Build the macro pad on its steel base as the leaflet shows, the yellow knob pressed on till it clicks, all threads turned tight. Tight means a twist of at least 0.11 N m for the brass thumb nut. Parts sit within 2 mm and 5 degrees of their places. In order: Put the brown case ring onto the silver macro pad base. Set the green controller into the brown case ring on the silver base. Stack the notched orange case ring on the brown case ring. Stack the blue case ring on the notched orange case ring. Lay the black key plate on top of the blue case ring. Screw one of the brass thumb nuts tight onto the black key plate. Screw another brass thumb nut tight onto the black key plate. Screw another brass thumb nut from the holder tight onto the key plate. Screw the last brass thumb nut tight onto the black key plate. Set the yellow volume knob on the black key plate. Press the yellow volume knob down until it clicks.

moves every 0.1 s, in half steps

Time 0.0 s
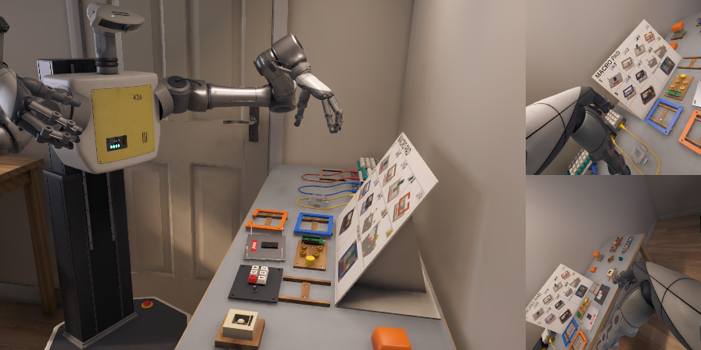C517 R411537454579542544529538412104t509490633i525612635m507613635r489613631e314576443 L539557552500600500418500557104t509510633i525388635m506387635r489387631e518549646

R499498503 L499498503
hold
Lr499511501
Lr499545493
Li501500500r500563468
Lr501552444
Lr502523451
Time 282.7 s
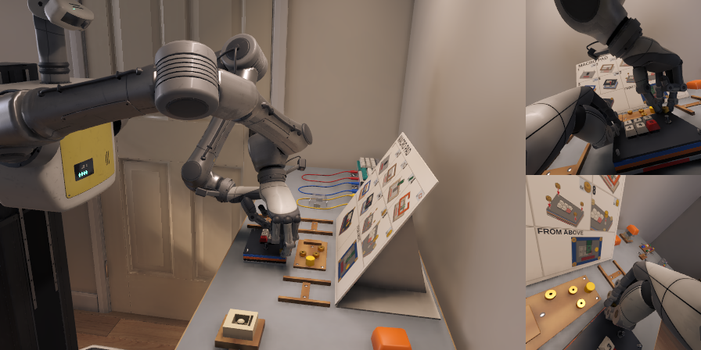C517 R516610464501600501517500401002t517539633i524550633m507563637r489544566e470518427 L510612493551577461415553494000t519448630i525438635m507436635r489455564e488512539

R500502504500624500500t500513496m499484493r500501497
R500502506501622502500t499512496m499485493r500501497
R500502506503622501500t499511496i499499500r500501497
R499504507502618499500t499511496i499499500m497481492e508552510
R497504510502600499500t500512496i498494498m498480492r500501498
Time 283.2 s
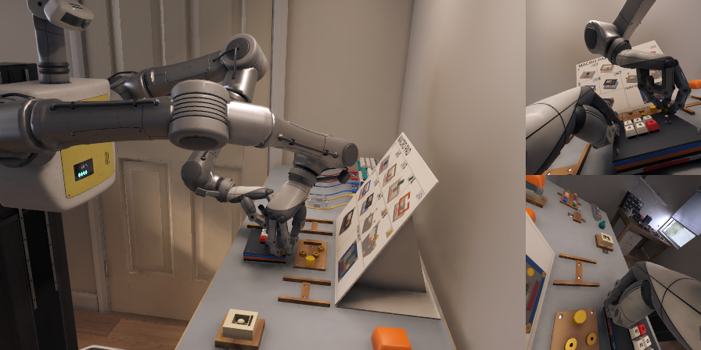C517 R516610462501600499430500429000t517542632i524550634m508568638r489545562e474532432 L510612493551577462415553494000t519448630i525438635m507436635r489455564e488512540

R498504516503572501500t500511496i498494498
R497506519504522500500t499505498i499498499m497485493r500500502
R499506518504478500500t499497501i502510502m496492495r500499506
R497506519503438501500t498491503i502513501m496498497r500497508
R497504519503414501500t498490503i501512501m497499497r500498507
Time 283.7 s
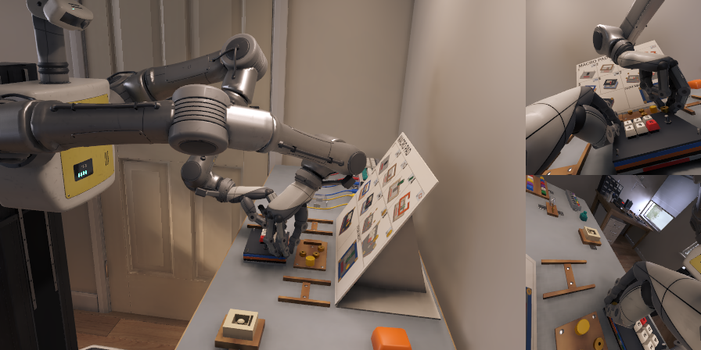C517 R516610462501600499419500441008t517541633i526560636m510569637r489544566e474533432 L510612493551577462415553494000t519448630i525438635m507436634r489455564e488512540

R495502515502402499500t499492502i500507500m497498498r500500505e494448511
R495502509502400499500t500501500i499495499m497496498
R495500504500400500500t501507500m498498499
R493500505501402502500t501506500
R491500504501418502500t501507499i500495500
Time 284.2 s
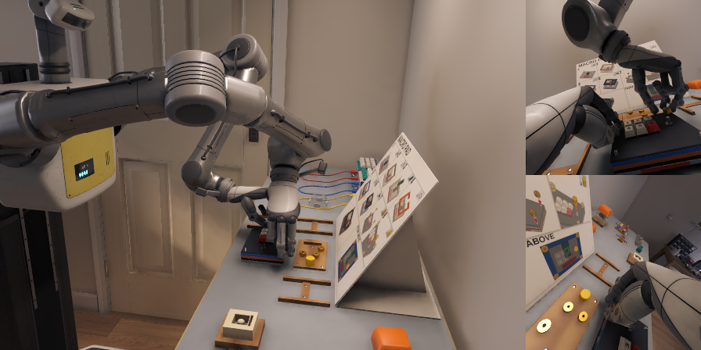C517 R517611464501600501494501400011t516538635i525559635m507570635r489544571e471519431 L510612493551577461415553494000t519448630i525438635m507436635r489455564e488512540

R489498500499444503500t501506500m500499500
R491500499499486503500i500496500
R496502500500530500500t500501501
R500504500500568500500t500501499i500497499m500498499
R502504499500592500500t501509497i498493498m500493498r500500498
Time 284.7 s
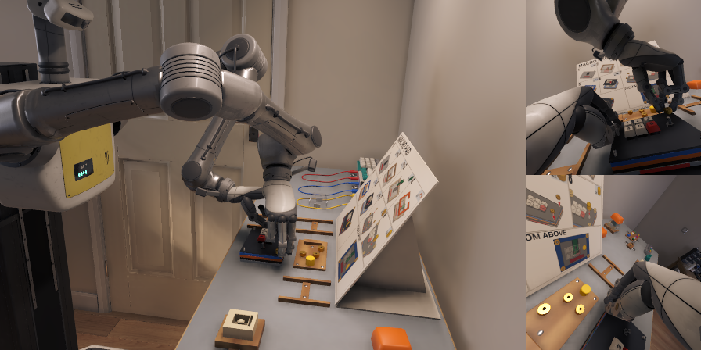C517 R516610464501600500496500400002t518545634i526556636m507569635r489544571e471519431 L510612493551577461415553494000t519448629i525438635m507436635r489455564e488512540

R503504501500602500500t502517493i497490496m500490496r500500497
R501502502500606500500t502518493i497490496m499488496r500500497
R500500504503606501500t501516493r500500497
R499500507502602499500t501515493r500500497
R499500509502584499500t501514493r500500497
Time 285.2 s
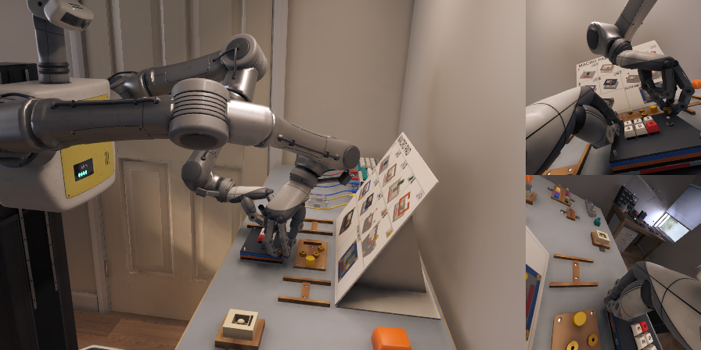C517 R516610462501600499420500440000t518549633i526557636m508573637r489544567e474533432 L510612493551577462415553494000t519448630i525438635m507436635r489455564e488512540

R499502513503564501500t501514494i497488495r500500497
R500502515503538501500t501505498i498493497m498488496r500501497
Rt499497500i499497499m497492497r500501497
Rm497491497
Rr500501500
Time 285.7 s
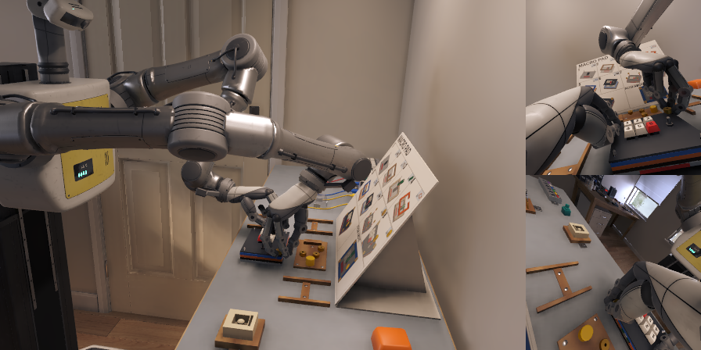C517 R517610462501600498407500464004t518546633i526556636m510576637r489545562e474536430 L510612493551577462415553494000t519448629i525438635m507436635r489455564e488512540

Ri500498499
R498500512t500497500i500502500m497490497r500500503
R500494504t498491501i501512502m497492498r500499506e501500502
R500482504t498488501i501513501m497493498r500499506e497490499
R498470505t498490501i500511500r500499506e499482503
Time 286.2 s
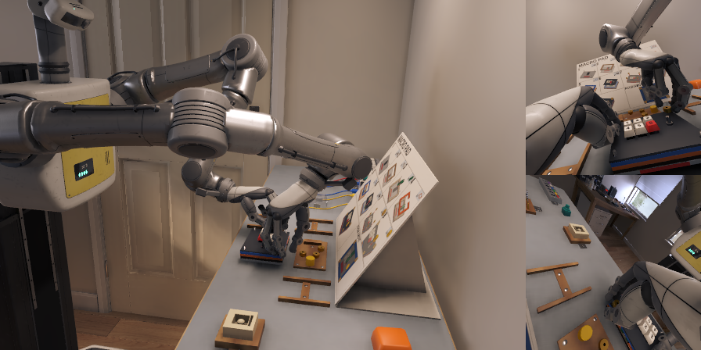C517 R517609462501600499407500464020t516535634i527567637m509576638r489544569e474535430 L510612493551577462415553494000t519448629i525438635m507436635r489455564e488512540

R497474508503494501500i499504499m498491497e501488508
R498486505503482501500m498490496
R498498501501470502500t500500501m499498499
R497498499500464500500t500501500m500501500
R496496502500462500500t500501500m500502501
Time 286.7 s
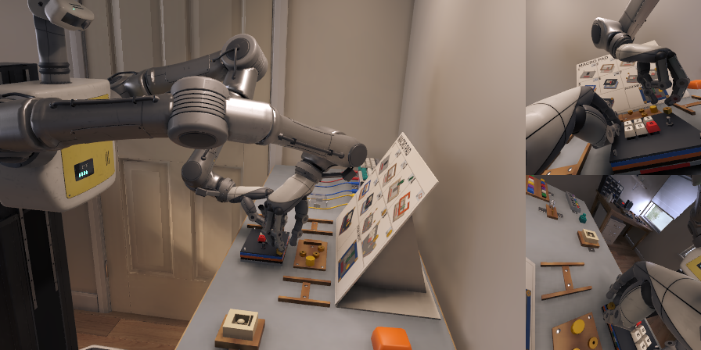C517 R516606463500600500417501444020t516533634i526569636m507568635r489544571e473531431 L510612493551577461415553494000t519448629i525438635m507436635r489455564e488512540

R496498502500460500500
R498500501498460501500
R498498501498460501500
R496498500500460500500
R496498500500460500500
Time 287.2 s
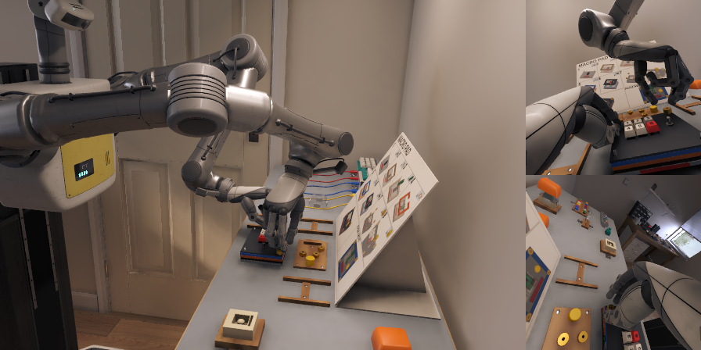C517 R516606463500600500442500418020t516533634i526569636m507568635r489544571e473526432 L510612493551577461415553494000t519448629i525438635m507436635r489455564e488512540

R497498499501458502500
R498500501501458502500
R496500502500460500500
R496498502500460500500
R497498499500460500500
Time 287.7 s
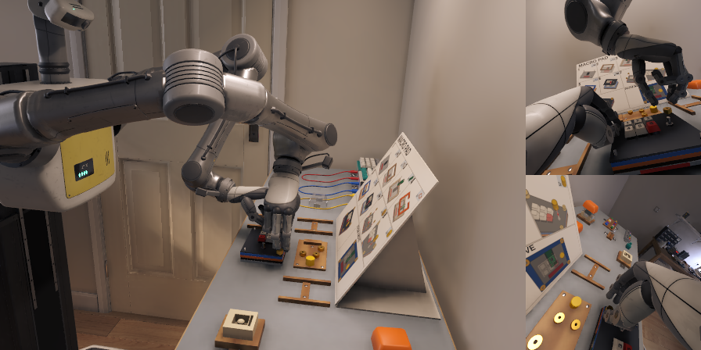C517 R515606463499600500476500403020t516533634i526569636m507568635r489544571e471520431 L510612493551577461415553494000t519448629i525438635m507436635r489455564e488512540

R497500499500460500500
R496500500500460500500
R496498502498460501500
R497498499500460500500
R497500499500460500500
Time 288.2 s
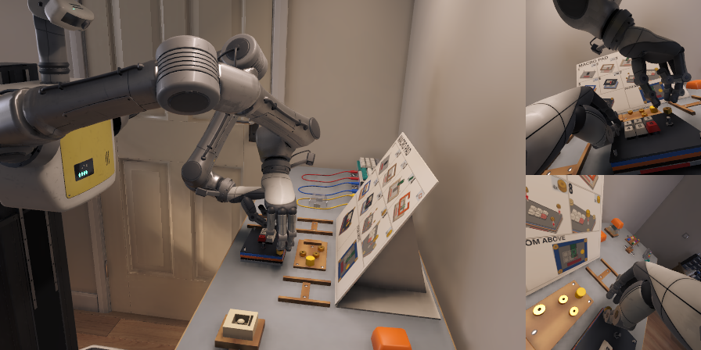C517 R514606463499600499511500401020t516533634i526569636m507568635r489544571e469515428 L510612493551577461415553494000t519448629i525438635m507436635r489455564e488512540

R497500499500458500500e491480489
R498498501500460500500
R496498502500460500500
R496500502501460502500
R497500499501460502500
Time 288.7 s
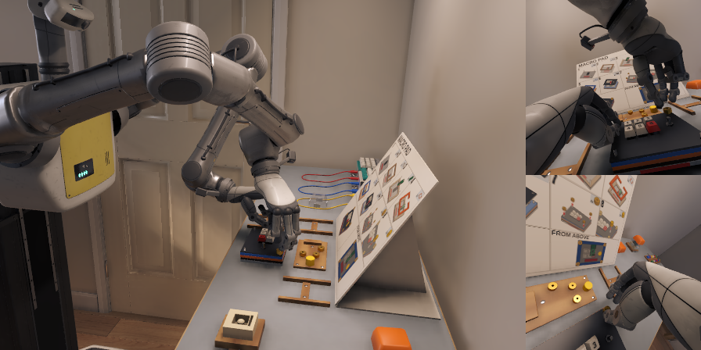C517 R514606463498600499546500411020t516533634i526569636m507568635r489544571e467510424 L510612493551577461415553494000t519448629i525438635m507436635r489455564e488512540

R497500499500460500500
R496498500500460500500
R496498502500458500500
R498498501502458499500
R497500499502460499500
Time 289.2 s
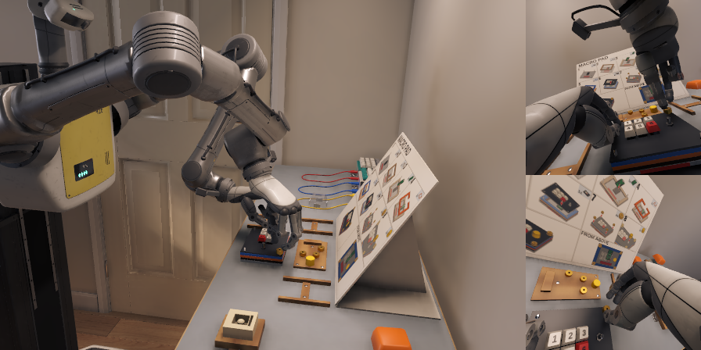C517 R513606463499600499575500434020t516533634i526569636m507568635r489544571e464507418 L510612493551577461415553494000t519448629i525438635m507436635r489455564e488512540

R496500500500460500500
R496500500500460500500
R498500501501460502500
R497500499501460502500e485494469
R498500501500458500500
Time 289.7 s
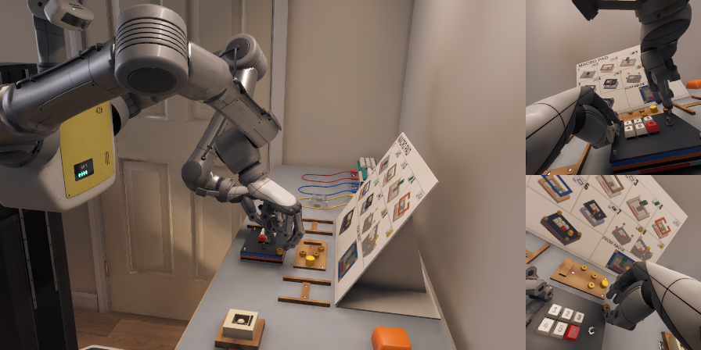C517 R513606463499600498592501461020t516533634i526569636m507568635r489544571e460505410 L510612493551577461415553494000t519448629i525438635m507436635r489455564e488512540

R496498502502460499500
R496500502502460499500
R497500499502460499500
R497500499500460500500
R497498499500462500500
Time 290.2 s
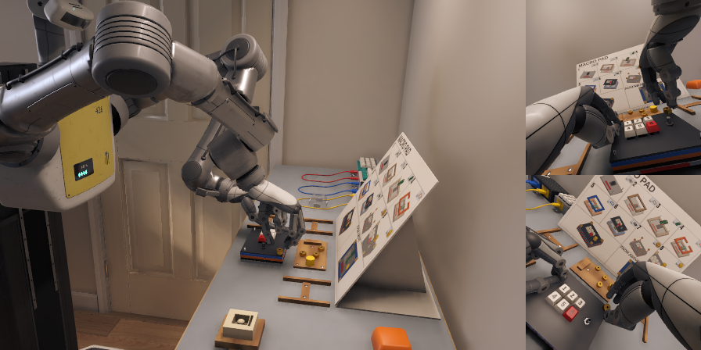C517 R512606464500600498600500499020t516533634i526569636m507568635r489544571e456505402 L510612493551577461415553494000t519448629i525438635m507436635r489455564e488512540

R497498499501470502500
R498500501503480501500
R498500501502490499500
R498500501
hold
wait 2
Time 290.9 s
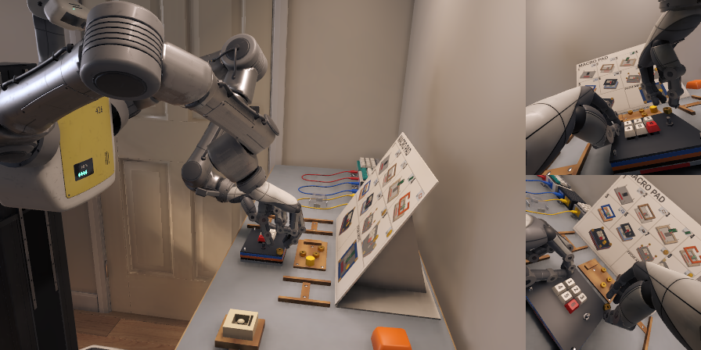C517 R512606464500600499599500512020t516533634i526569636m507568635r489544571e454505398 L510612493551577461415553494000t519448629i525438635m507436635r489455564e488512540

hold
R499500498
hold
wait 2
R500508500i500499499
R500516500501498502500
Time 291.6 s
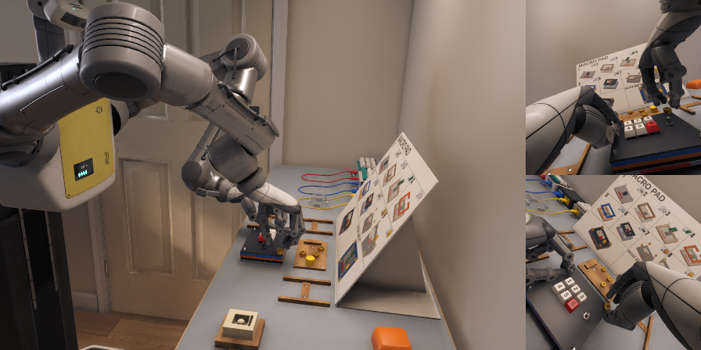C517 R512607463500600499599500512019t516533634i526568635m507568635r489544571e454506398 L510612493551577461415553494000t519448629i525438635m507436635r489455564e488512540

R502522499503496501500
R502520499
R501512497502498499500
hold
hold
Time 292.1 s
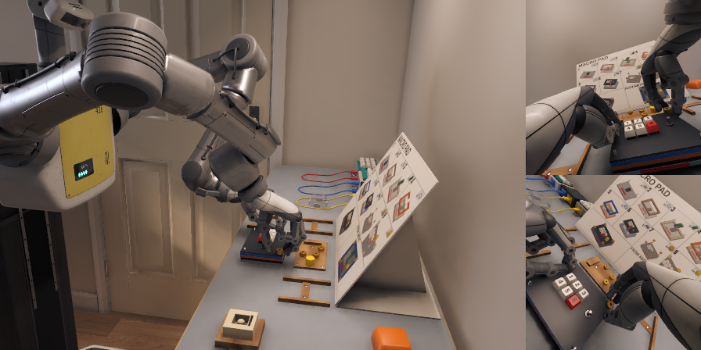C517 R512610463500600500599500514019t516533634i526568635m507568635r489544571e454509397 L510612493551577461415553494000t519448629i525438635m507436635r489455564e488512540

hold
Rt501504500i500498500m500497500
Rt501505500i500497500m500495500
Rt501505500i500496500
Rt501505500i500496500m500495500
Rt500500499i500496500m500495500
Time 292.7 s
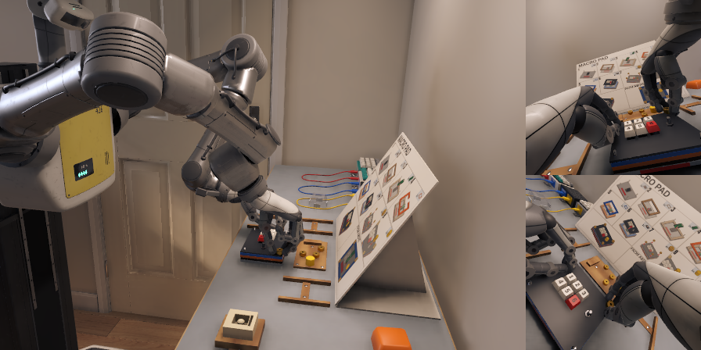C517 R512610463500600500599500514010t516538635i526564635m507563636r489544571e454509397 L510612493551577461415553494000t519448629i525438635m507436635r489455564e488512540

Rt500504499i500499500m500499499
Rt501513496i499496498m500496497r500500498
Rt502521493i498492497m499492496r500500497
R498500501500510500500t502523491i498491496m499490495r500500497
R500500500500530500500t502522491i498490496m499490495r500500497e514498524
R501500502500556500500t502521492r500500497
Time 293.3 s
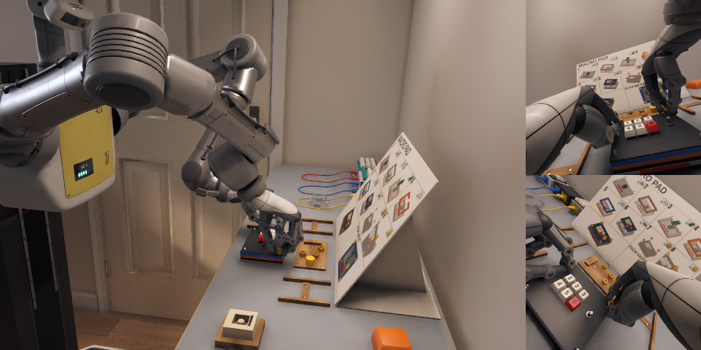C517 R512610463499600500600501506006t517540634i526563635m506562634r490544568e455509398 L510612493551577462415553494000t519448629i525438635m507436635r489455564e488512540

R501498502498582501500t502521492i498490497r500500497
R501498502498598501500t502521492m500492497r500500497
R502500504497604499500t502521492m500493498r500501497
R502500504497606499500t501521492r500501497e541522585
R502500504498606501500t501521492m500494497r500501497
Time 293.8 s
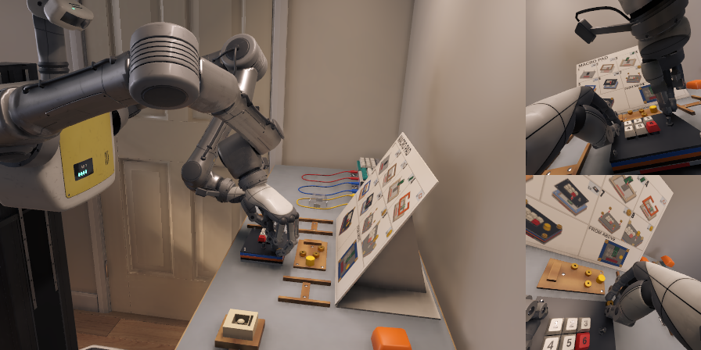C517 R512610463500600501572501431005t517540634i526563635m506560634r489545563e465511415 L510612493551577461415553494000t519448629i525438635m507436635r489455564e488512540

R501500502498606501500t501521492
R503500501500606500500t501521492r499501498
R503500501500604500500t501521492r499502499
R502500499500604500500t501521492
R502500499500606500500t501521492
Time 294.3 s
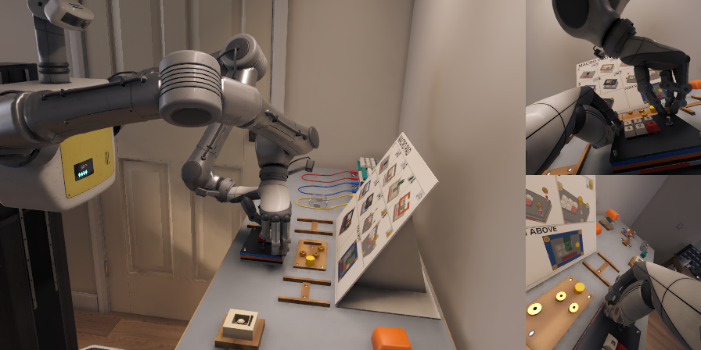C517 R513610464500600501489501401005t517540634i526563635m506560634r489547560e471522428 L510612493551577461415553494000t519448629i525438635m507436635r489455564e488512540

R502500499500606500500t501521492i497489496
R501502497501606502500t501521492e510540520
R501502497501606502500t501520492
R501500497500594500500t501521491
R501500497502574499500t501521491
